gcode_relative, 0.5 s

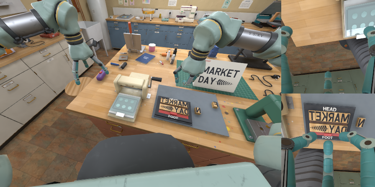R 438 -259 232, 4 0 -100, -72 -69 -3, 35, tips 0 -34 147, 29 17 147, 7 -4 132. L 531 217 264, 0 0 -100, 0 -100 0, 142, tips 0 82 147, 71 -41 147, -71 -41 147. Base. Camera 105 -7 560, 66 -6 -75, -9 -100 0

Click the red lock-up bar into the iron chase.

T1 G91 G1 X8.9 Y-2.9 Z12.1 A0.0 B0.0 C0.0 S34.7
